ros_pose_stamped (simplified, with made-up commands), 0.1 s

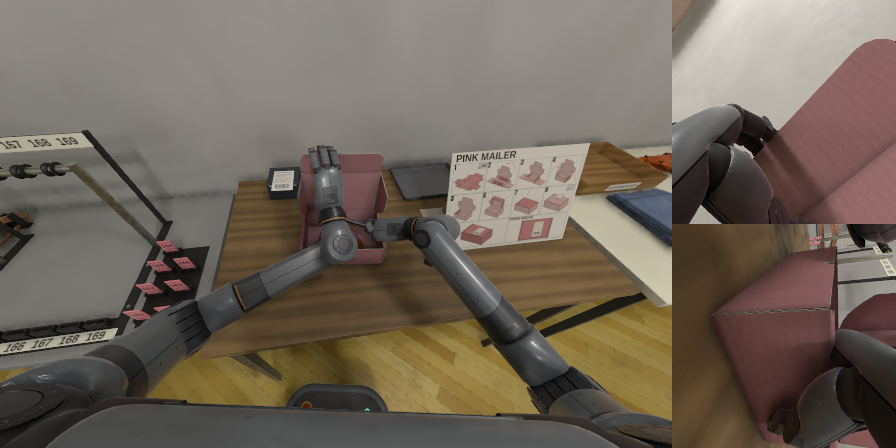R 586 -117 814, 68 10 -72, -9 99 5, 3, tips 16 37 123, 24 56 124, 6 57 124, -14 58 121. L 620 46 1037, 95 27 -16, -16 -3 -99, 63, tips 17 -8 123, 27 -88 124, 6 -87 125, -16 -88 121. Base. Head 2 49. Camera 125 3 1382, 65 2 -76, 3 -100 0
right_pose: {position: {x: 0.5865, y: -0.1173, z: 0.8143}, orientation: {x: -0.032, y: 0.927, z: 0.041, w: 0.370}}
right_gripper: {position: 0.0034}
right_thumb: {thumb_x: 0.0163, thumb_y: 0.0367, thumb_z: 0.1230}
right_index: {index_x: 0.0243, index_y: 0.0561, index_z: 0.1241}
right_middle: {middle_x: 0.0056, middle_y: 0.0570, middle_z: 0.1241}
right_ring: {ring_x: -0.0136, ring_y: 0.0579, ring_z: 0.1207}
left_pose: {position: {x: 0.6199, y: 0.0456, z: 1.0369}, orientation: {x: -0.605, y: 0.465, z: -0.384, w: 0.520}}
left_gripper: {position: 0.0631}
left_thumb: {thumb_x: 0.0167, thumb_y: -0.0080, thumb_z: 0.1234}
left_index: {index_x: 0.0274, index_y: -0.0885, index_z: 0.1243}
left_middle: {middle_x: 0.0056, middle_y: -0.0866, middle_z: 0.1246}
left_ring: {ring_x: -0.0162, ring_y: -0.0877, ring_z: 0.1208}
base: {forward: 0.0000, left: 0.0000, turn_left: 0.000}
head: {pan: 0.032, tilt: 0.861}

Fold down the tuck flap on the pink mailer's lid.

right_pose: {position: {x: 0.5870, y: -0.1173, z: 0.8063}, orientation: {x: -0.034, y: 0.924, z: 0.043, w: 0.378}}
right_gripper: {position: 0.0000}
right_thumb: {thumb_x: 0.0229, thumb_y: 0.0687, thumb_z: 0.1069}
right_index: {index_x: 0.0234, index_y: 0.0395, index_z: 0.1163}
right_middle: {middle_x: 0.0056, middle_y: 0.0475, middle_z: 0.1194}
right_ring: {ring_x: -0.0136, ring_y: 0.0538, ring_z: 0.1192}
left_pose: {position: {x: 0.6112, y: 0.0422, z: 1.0197}, orientation: {x: -0.569, y: 0.442, z: -0.413, w: 0.557}}
left_gripper: {position: 0.0628}
left_thumb: {thumb_x: 0.0169, thumb_y: -0.0076, thumb_z: 0.1240}
left_index: {index_x: 0.0267, index_y: -0.0858, index_z: 0.1246}
left_middle: {middle_x: 0.0056, middle_y: -0.0867, middle_z: 0.1247}
left_ring: {ring_x: -0.0157, ring_y: -0.0862, ring_z: 0.1207}
base: {forward: -0.0001, left: 0.0000, turn_left: 0.000}
